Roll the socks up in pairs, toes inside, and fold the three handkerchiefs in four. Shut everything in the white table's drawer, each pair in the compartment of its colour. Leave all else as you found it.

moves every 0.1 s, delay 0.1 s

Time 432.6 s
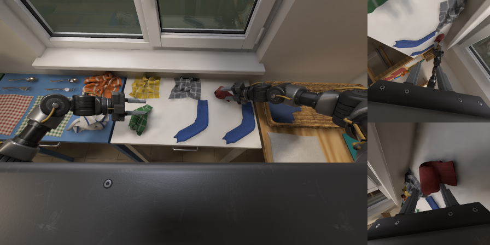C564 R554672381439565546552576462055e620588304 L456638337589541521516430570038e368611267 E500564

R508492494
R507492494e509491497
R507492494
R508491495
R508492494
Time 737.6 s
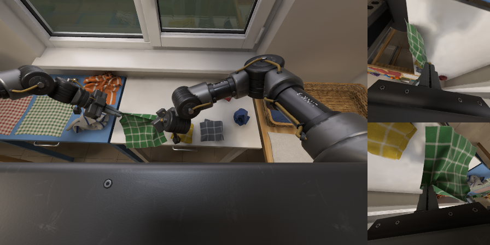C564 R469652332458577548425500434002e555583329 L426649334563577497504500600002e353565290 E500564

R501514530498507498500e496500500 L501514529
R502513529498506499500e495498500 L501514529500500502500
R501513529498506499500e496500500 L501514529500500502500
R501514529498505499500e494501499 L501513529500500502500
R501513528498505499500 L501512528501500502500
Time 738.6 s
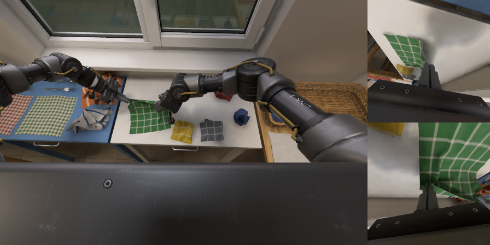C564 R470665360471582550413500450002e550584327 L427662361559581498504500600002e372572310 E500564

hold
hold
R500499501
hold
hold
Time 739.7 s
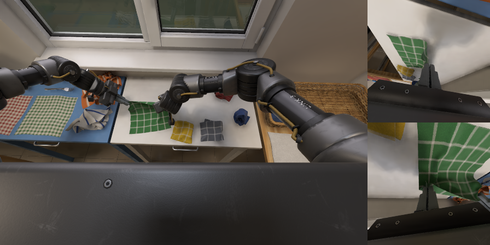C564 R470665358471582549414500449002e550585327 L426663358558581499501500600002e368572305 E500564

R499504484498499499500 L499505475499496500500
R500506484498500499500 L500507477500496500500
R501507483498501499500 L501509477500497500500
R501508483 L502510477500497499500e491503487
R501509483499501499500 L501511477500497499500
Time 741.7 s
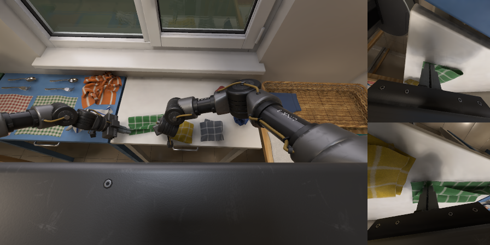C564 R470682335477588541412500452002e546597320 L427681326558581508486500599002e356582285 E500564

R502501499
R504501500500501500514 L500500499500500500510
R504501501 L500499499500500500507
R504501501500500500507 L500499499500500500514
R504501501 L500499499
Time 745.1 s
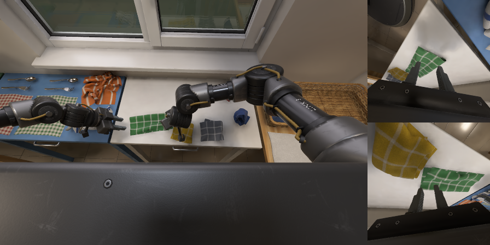C564 R480667336474588539417500444027e557588326 L424667330547585523456500590041e350574280 E500564

R508493502502495502500 L509500504498489502500e505502508
R510491502502495502500 L510499505498486502509e506502510
R512491502502494502500 L511499505498485503500
R512492502502494502500 L511500505498485503503
R512492502502494502500 L511500505497485503500
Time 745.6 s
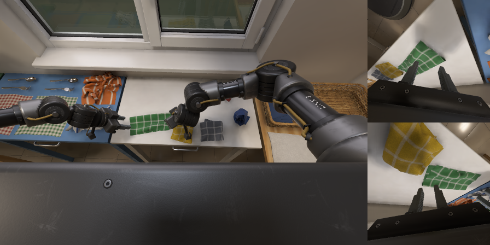C564 R484664337468587539423500437027e566586328 L428667332539587530438501578050e353576284 E500564

R512492502502494503503 L511500505497485502504
R513492502503493503500 L512500505498485502500
R513493502503494502500 L512500505498486503504
R513494501502494502500e524493499 L512500505498486503500
R514495501502493502500e526493497 L512501505497485502503
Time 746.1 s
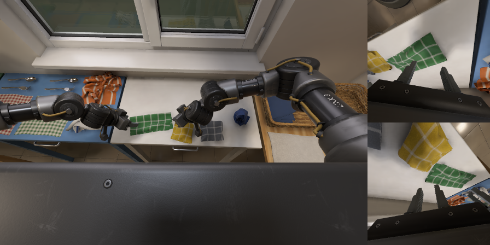C564 R491659338460583539430500428030e579583327 L434667335526590535419501558061e360580292 E500564

R514495502502493503500e529496494 L512502504498485501500
R514494501502493504500e529496493 L513502504498485501503
R515495500502493503500e529497492 L513503504498485501500
R516495501502493503500e529498490 L513504505498485501503
R516496501502493503500e529498489 L513505504498484501500
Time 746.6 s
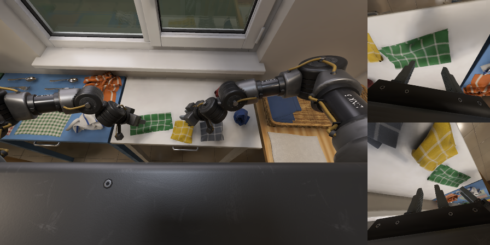C564 R499657338451580536440500420030e594580325 L441668337514592536406501534067e371584303 E500564

R516496501502492504500e528496489 L514506504498484500503
R517495500502492504500e527496488 L514507504499485500500
R518496500502493503500 L514508504499485501503
R517496500502493503500 L514508504498485501500
R517497501502493503500 L514508504498485500500
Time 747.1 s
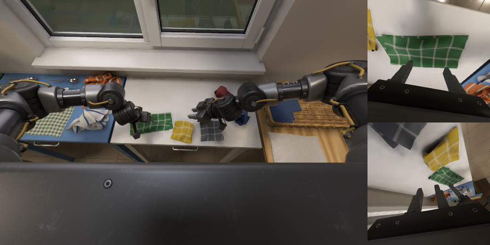C564 R508654338442575531452500412030e608578319 L448671340503593536400501506076e385589312 E500564

R514498500501494503500 L511507503499488500500
R510499500501496502500 L507505502499492501500
R505499500 L503503501499496501500
hold
hold
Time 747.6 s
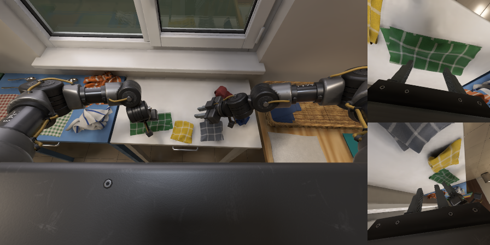C564 R514653339437572528460500408030e616577314 L453675341495594534401500487076e396592316 E500564

hold
L501503498
L503508498
L503513497
L503514497501500499500e500506496
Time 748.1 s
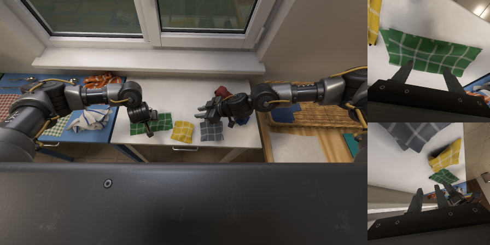C564 R514653339437572528460500409030e616577314 L453676341495594533401499487076e397593316 E500564

L502512498
L501508499
L500505499
L500501500
hold
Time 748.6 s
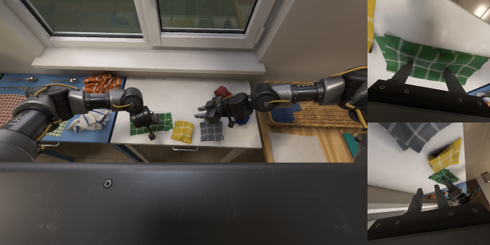C564 R514653339437572528460500409030e616577314 L454682340496594534401500487076e397596314 E500564

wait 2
L500500500
L500501500
L500502500500500500494
L500502500
L500502500
L500502501500500500494
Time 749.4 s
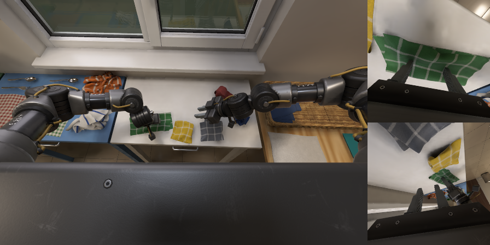C564 R514653339437572528460500409030e616577314 L454682340496594534401500487074e397596314 E500564

hold
L500503501
L500503500500500500494
hold
L499503500499500500496
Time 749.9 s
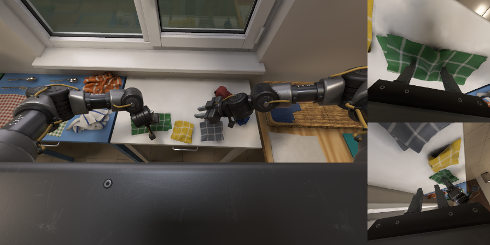C564 R514653339437572528460500409030e616577314 L454682341495594535401500487062e398596315 E500564

hold
L499503500500500500494
hold
L499503499500500500496
hold
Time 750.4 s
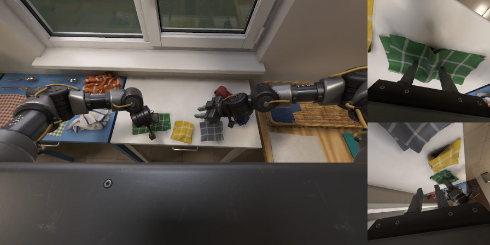C564 R514653339437572528460500409030e616577314 L454682341496594534401500487053e397596315 E500564

L500504500499500500494
hold
L500503499500501500496
hold
L499503499500500500494
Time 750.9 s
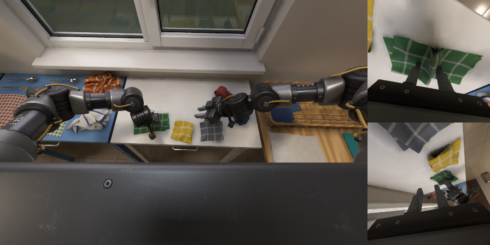C564 R514653339437572528460500409030e616577314 L454682341496594534401500487039e397596315 E500564

hold
L499504500499500500496
hold
L499503499500500500494
hold
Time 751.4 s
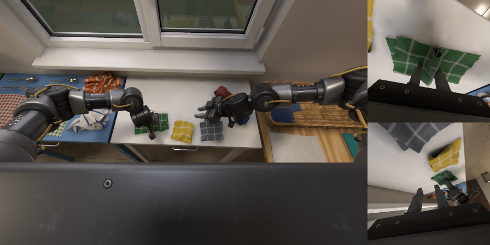C564 R514653339437572528460500409030e616577314 L454682341496594534401500487030e397596315 E500564

L499504500499500500495
hold
L500503499500500500494
hold
L499504500500500500496
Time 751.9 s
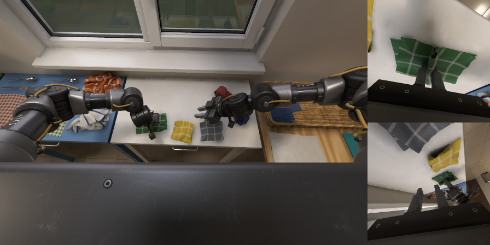C564 R514653339437572528460500409030e616577314 L454682341496594534401500487014e397596315 E500564

hold
L500504499499500500497
L500503499
L499503499499500500497
L499504500
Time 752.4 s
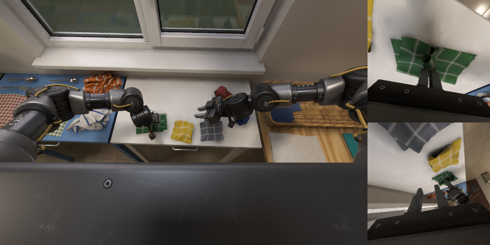C564 R514653339437572528460500409030e616577314 L454682341496594534401500487005e397596315 E500564

hold
L500504499500500500500
hold
L500504500500500500504
hold
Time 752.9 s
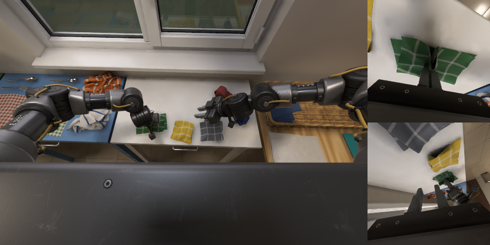C564 R514653339437572528460500409030e616577314 L454682341496594535401500487003e397596314 E500564

hold
hold
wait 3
L500496499499502500500
L500488499499503500500
L499478500499504500500
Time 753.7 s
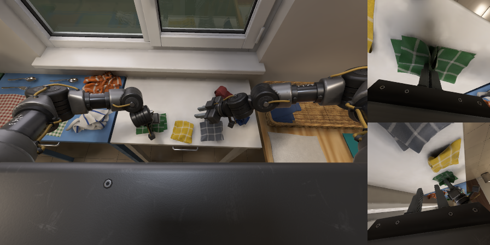C564 R514653339437572528460500409030e616577314 L454681340496594534401500489003e397596314 E500564

L499471499499506500500
L499469499500509500500e491479508
L499471498501512500500e489476508
L499474496502514500500e487473508
L499478494502515500500e486478504
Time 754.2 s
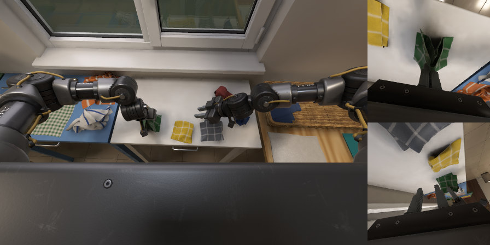C564 R514653339437572528460500409030e616577314 L454668340501594535400500502003e393587318 E500564

L499484494501515500500
L499491494501515500500
L499495494500515499500
L499497493500515499500
L499497492500516500500
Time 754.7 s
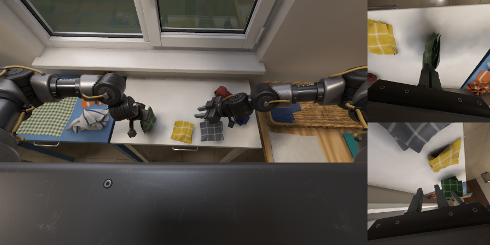C564 R514653339437572528460500409030e616577314 L453660336512593535405500532003e385580316 E500564

L499498492500516500500e485502488
L499498492500515500500e485502488
L499498492500515500500e487501489
L499498492499515500500
L499499491499515500500
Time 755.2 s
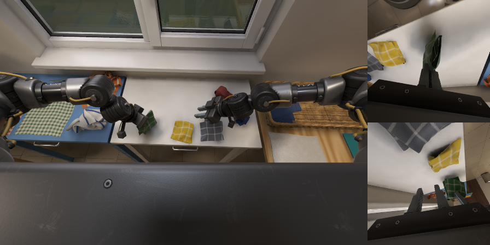C564 R514653339437572528460500409030e616577314 L453658332521593530419500558003e377580311 E500564

L499499491500515500500
L500499490500515500500
L499499489500515500500
L499499489500515500500
L499499489499516500500
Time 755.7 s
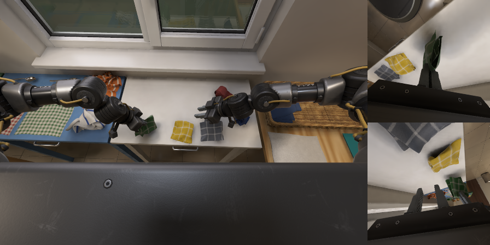C564 R514653339437572528460500409030e616577314 L452658327528593522438500578003e372580306 E500564

L500500488499516500500
L500500487500515500500
L500501486500515500500
L500502485500515500500
L500503484500515500500
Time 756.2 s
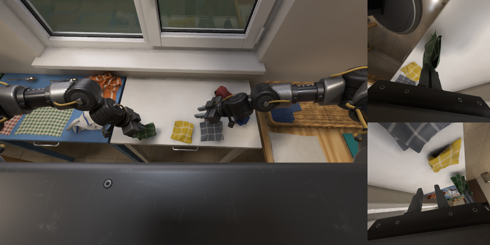C564 R514653339437572528460500409030e616577314 L452658320533593513462501593003e369579304 E500564

L499503483499515500500
L499504482499515501500e499498500
L499505481500515501500
L500505481500515500500
L499505484500512500500
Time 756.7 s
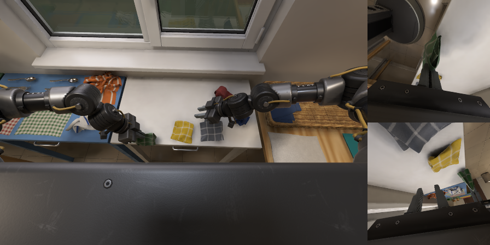C564 R514653339437572528460500409030e616577314 L452660311535594503490501599003e368580302 E500564

L499503489500508500500
L500501494
hold
L500500500500501501500
hold
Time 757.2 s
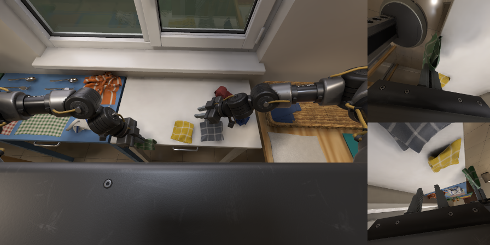C564 R514653339437572528460500409030e616577314 L451662306535594500500501600003e368581301 E500564

L500500500500500500500
hold
L500500500
hold
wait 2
B493500500
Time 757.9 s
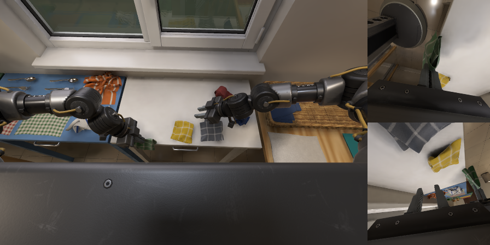C564 R514653339437572528460500409030e616577314 L451662307535594499500501600003e368581302 E500564

B480500500
B464500500
B453500500
B446500500
B446500500
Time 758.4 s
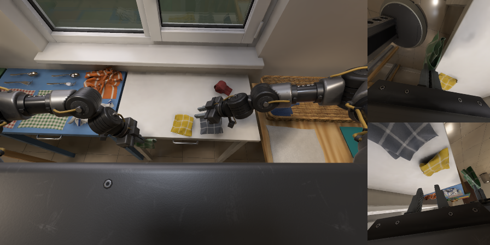C564 R514654338437572527460499409030e616577313 L451662306535594499500501600003e368581300 E500564

B453500500
B464500500
B480500500
hold
hold
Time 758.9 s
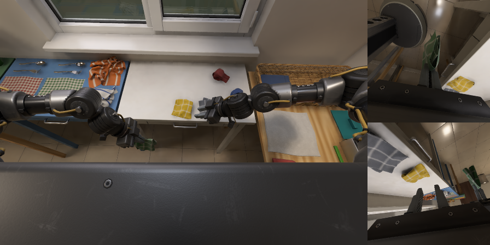C564 R514653339437572528460500409030e616577315 L451661307535594500500500600003e368581303 E500564

hold
hold
R500499498
hold
hold
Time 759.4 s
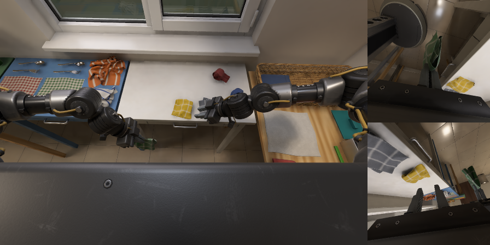C564 R514653338437572528460500409030e616577313 L451662306535594499500501600003e368581301 E500564

hold
hold
hold
hold
hold
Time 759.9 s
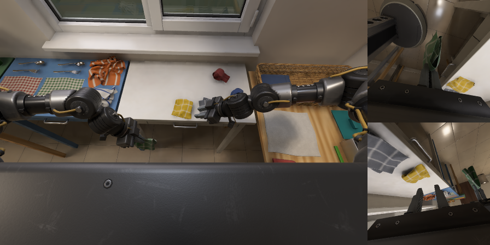C564 R514653339437572528460500409030e616577314 L451662307535594499500501600003e368581301 E500564

hold
hold
hold
hold
R502504493504499499500
